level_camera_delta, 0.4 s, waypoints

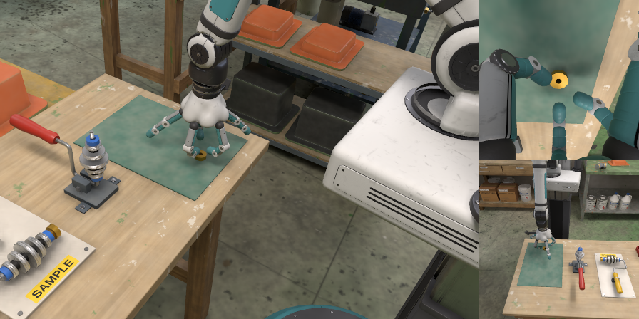R -7 675 817, 0 100 0, 20 0 -98, 38, tips 0 -27 132, 112 -36 130, 16 22 133, -16 22 132, -113 -37 129. Base. Camera 709, 8 65 76, 99 -12 0

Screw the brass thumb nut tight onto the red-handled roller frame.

R499534499500500500501t500500500i499500500m500500500r500500500l500500500 B500500500
